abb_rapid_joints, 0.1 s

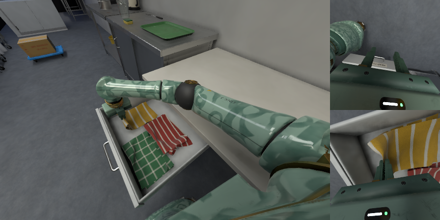R joints 89 1 -81 61 96 -101 -100, 621 23 733, 12 3 -99, 18 -98 0, 3. L joints 112 69 -72 116 156 -140 24, 459 334 956, 0 0 -100, 99 17 0, 50. Torso joints 170. Base. Head -25 50. Camera 217 -32 1196, 58 -27 -77, -42 -91 0
T_ROB_R: MoveAbsJ [89.1,0.6,-80.5,61.1,95.9,-101.4,-99.6], vmax, fine, tool0;
T_ROB_R: g_MoveTo 3.2;
T_ROB_L: MoveAbsJ [111.5,68.6,-71.9,116.4,156.1,-140.3,24.0], vmax, fine, tool0;
T_ROB_L: g_MoveTo 50.5;
Set_torso [169.7];
Set_base [0.0,0.0,0.0];
Set_head [-25.0,50.0];

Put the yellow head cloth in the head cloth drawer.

T_ROB_R: MoveAbsJ [86.1,1.1,-79.2,61.3,92.3,-95.1,-103.2], vmax, fine, tool0;
T_ROB_R: g_MoveTo 0.5;
Set_base [0.0,0.2,0.0];
